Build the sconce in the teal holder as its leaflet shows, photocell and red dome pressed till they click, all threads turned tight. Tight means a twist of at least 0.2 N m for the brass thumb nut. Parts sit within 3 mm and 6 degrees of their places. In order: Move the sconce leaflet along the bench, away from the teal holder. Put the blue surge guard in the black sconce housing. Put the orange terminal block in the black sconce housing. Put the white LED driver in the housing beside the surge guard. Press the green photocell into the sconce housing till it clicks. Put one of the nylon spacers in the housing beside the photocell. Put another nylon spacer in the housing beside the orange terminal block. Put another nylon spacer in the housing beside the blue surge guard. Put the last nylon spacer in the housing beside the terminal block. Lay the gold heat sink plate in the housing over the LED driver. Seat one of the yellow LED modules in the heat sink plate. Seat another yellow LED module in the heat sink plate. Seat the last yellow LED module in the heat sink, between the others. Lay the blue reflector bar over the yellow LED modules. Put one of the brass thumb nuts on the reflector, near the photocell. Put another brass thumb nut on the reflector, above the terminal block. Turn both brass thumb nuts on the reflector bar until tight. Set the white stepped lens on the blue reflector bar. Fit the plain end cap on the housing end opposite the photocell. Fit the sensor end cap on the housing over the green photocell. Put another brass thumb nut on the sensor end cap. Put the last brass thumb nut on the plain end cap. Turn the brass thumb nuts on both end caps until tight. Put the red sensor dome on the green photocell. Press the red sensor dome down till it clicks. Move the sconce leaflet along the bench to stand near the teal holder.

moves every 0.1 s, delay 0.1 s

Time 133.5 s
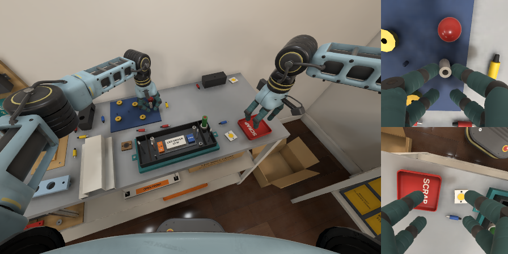C555 R556607327500600500414500448048t519468631i519532631m481532631r481468631e609539273 L453636366500600500595500531011t518514631i519487632m481486631r481514631e423566297 E500555

Lt500501500i500500499m500505500r500496500
Lm500505500r500496501
Lm500505500r500496501
Lm500504500r500495500
Lt500499499i500502499m500501499r500498499
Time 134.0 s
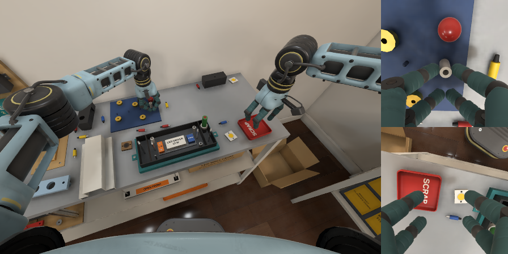C555 R556607327500600500414500448048t519468631i519532631m481532631r481468631e609539273 L453636366500600500595500531013t518516631i519486631m481494631r481509632e423566297 E500555

Lt500495498i500507497m500505497r500494497
Lt500492498i500511496m500510495r500490495
Lt500491497i500513495m500512494r500488494
Li500513495
Lt500494498i500511496m500510496r500490496
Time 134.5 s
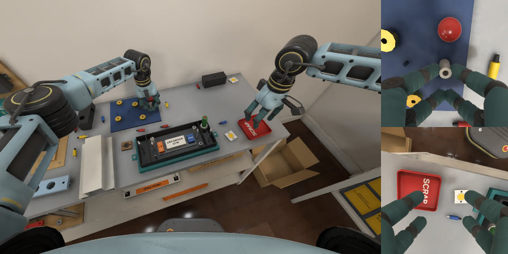C555 R556607327500600500414500448048t519468631i519532631m481532631r481468631e609539273 L453636366500600500595500531009t518513631i519488631m481495630r481507630e423566297 E500555

Lt500495499i500509497m500508497r500492497
hold
Lt500495498
Lm500508496
R498500500t500501500i500499500m500499500r500501500 L500497499
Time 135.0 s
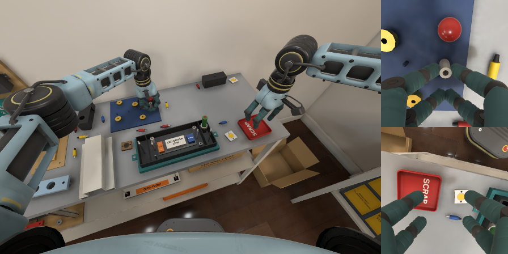C555 R556607327500600500414500448048t519468631i519532631m481532631r481468631e609539273 L453636366500600500595500531009t518513631i519488631m481495631r481507631e423566297 E500555

R488505502t500504499i500493499m500493499r500507499 L500488499
R476512505t500501500i500499500m500499500r500501500 L500475498500499500500
R466523508 L501461493500494500500
R462531509i500503501m500503501 L503452485500486500500
R467539507500499500500r500498501 L507452471500472500500t500494498i500511496m500509496r500491496
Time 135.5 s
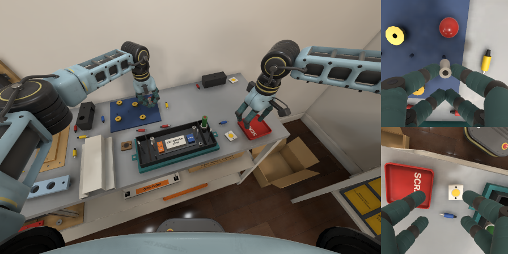C555 R548612329500600500414500448044t519470631i519530631m481530631r481470630e605540278 L453627365500600500594500534009t518513631i519488631m481495631r481507631e421563297 E500555

R476543504 L511457458500458499500i500512495m500510495r500489495e466478489
R487541501e484515515 L514465448499449499500t500492497i500513494m500512494r500488494e467483487
R494536500 L515473444499445499500
R499523499 L515477443498444499500
L515479445498443499500
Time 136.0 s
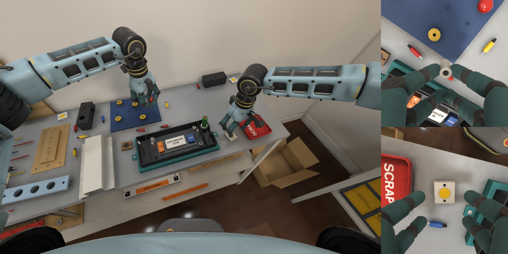C555 R540629331500600499415500448046t519469631i519531631m481531631r481469631e596545287 L459611347500600502555498583008t518513631i519489631m481495631r481507631e406554292 E500555

R500503499 L515479445498444499500
L516480445498444499500
L516482444498444500500
L516486445498444500500e492491494
L515501446498445500500
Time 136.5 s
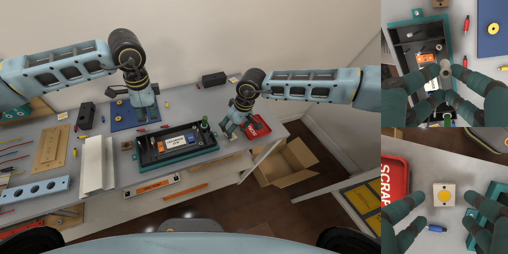C555 R540631331500600499415500448046t519469631i519531631m481531631r481469631e596547287 L465603325500600502476498597008t518513631i519489631m481495631r481507631e398551287 E500555

L514519449498448499500
L510538462498462499500
L506551477499477499500
L503553490
L501546496
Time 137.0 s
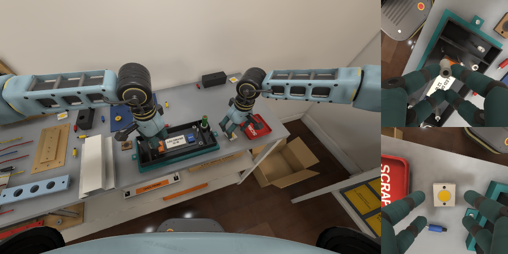C555 R540630331500600500415500448046t519469631i519531631m481531631r481469631e596547288 L470615309500600501426499568008t518513631i519489631m481495631r481507631e397553286 E500555

L500529498
L500514498
hold
hold
hold
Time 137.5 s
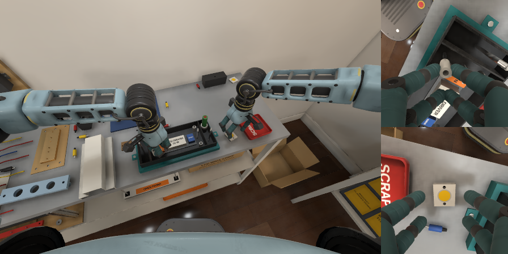C555 R540630331500600500415500448046t519469631i519531631m481531631r481469631e596547287 L470624308500600501426500567008t518513631i519489631m481495631r481507631e397559286 E500555

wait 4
L501499499
hold
hold
hold
L500500499
L499502498501500501500
L498504498503500501500
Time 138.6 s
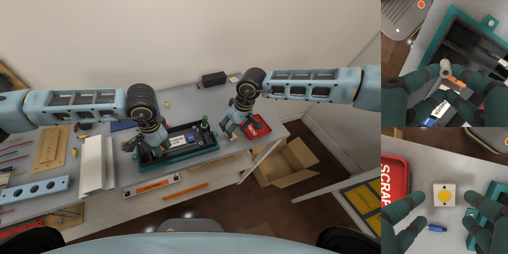C555 R540630331500600500415500448046t519469631i519531631m481531631r481469631e596547287 L470624308500600501426500567008t518513631i519489631m481495631r481507631e397559286 E500555

L498505497503500501500
L499506498502500501500
L500507498
L500507499
L500507499
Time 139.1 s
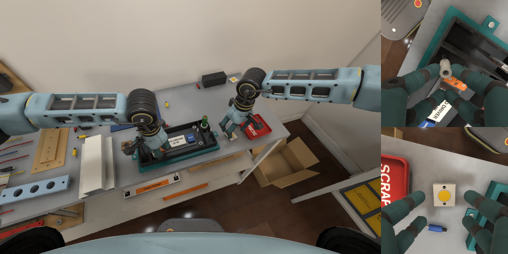C555 R540630331500600500415500448046t519469631i519531631m481531631r481469631e596547287 L470627308499600503426497567008t518513631i519489631m481495631r481507631e397560286 E500555

L500506499
L500504499
hold
hold
hold
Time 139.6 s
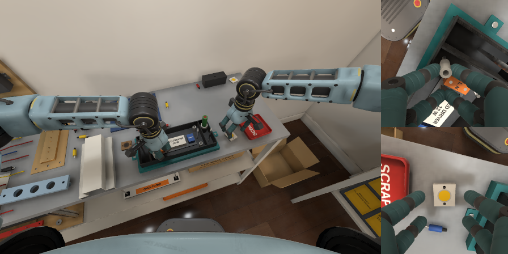C555 R540630331500600500415500448046t519469631i519531631m481531631r481469631e596547287 L470629308499600503426497567008t518513631i519489631m481495631r481507631e398561286 E500555

R500490499501500500500 Lt500496498i500506497m500506497r500494497
R501483499 Lt500501500i500499500m500501500r500501500
R501491499 Lt500502500i500498500m500498500r500502500
R501507499 L500498499t500504500i500496500m500496500r500504500
R500513499 L500489499t500505500i500495500m500489500r500508500
L499478500t500505500i500494500r500508500
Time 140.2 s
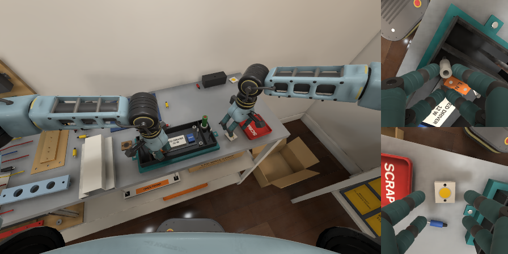C555 R540628331500600500415500448046t519469631i519531631m481531631r481469631e597546287 L470629308499600503426497567013t518516631i519487631m481493631r481509631e398561286 E500555

L497464500500501500500t500500501i500497500m500492500
L492454500500504500500e491477495
R500499499 L478450501499512500500t500498500
L461452503499521501500r500501500
L443464505499531501500
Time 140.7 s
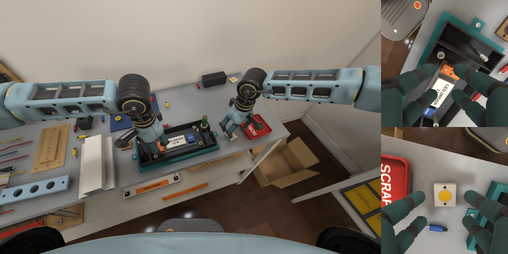C555 R540630331500600500415500448046t519469631i519531631m481531631r481469631e596547287 L467614308499600504429497570020t518518631i519482631m481483631r481517631e394554284 E500555

L431478507499537501500
L424489507499541501500
L422494507499542501500
L422497507499542501500
L422497508500542502500
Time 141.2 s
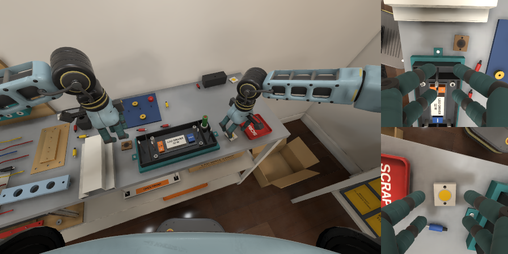C555 R540630331500600500415500448046t519469631i519531631m481531631r481469631e597547287 L440604311501600503473498596020t518518631i519482631m481483631r481518631e378552263 E500555

L422497508500542502500
L421497507500543502500
L421498507499543502500
L421498507500543502500
L422497507500542501500
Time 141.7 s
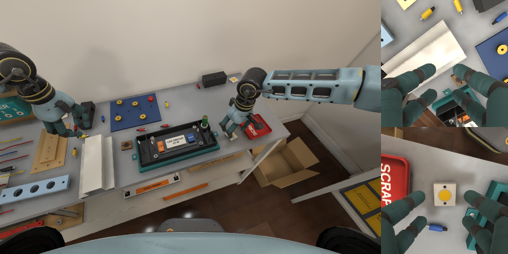C555 R540630332500600500415500448046t519469631i519531631m481531631r481469631e597547287 L407603315501600501534498594020t518518631i519482631m481483631r481518631e372553246 E500555

L422497507500542501500
L422500507500542502500
L424506507500541502500
L433523506500537502500
L445540504500530502500e501502510
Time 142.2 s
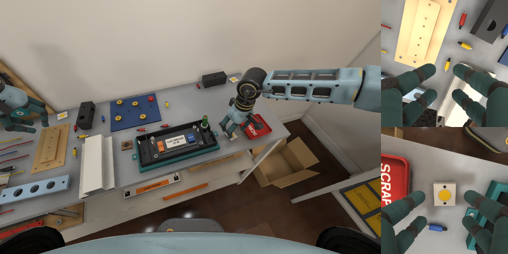C555 R540630332500600500415500448046t519469631i519531631m481531631r481469631e597547287 L374603319502600500582498557020t518518631i519482631m481483631r481518631e371553242 E500555

L464552502500520502500e501504510
L481556500e501505509
L493551498501504502500e501506506
L498542498
L500526498
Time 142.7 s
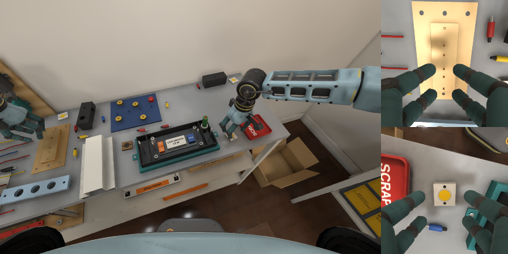C555 R540631331500600500415500448046t519469631i519531631m481531631r481469631e597547287 L359624320501600499595499531020t518518631i519482631m481483631r481518631e372555246 E500555

hold
hold
hold
hold
hold
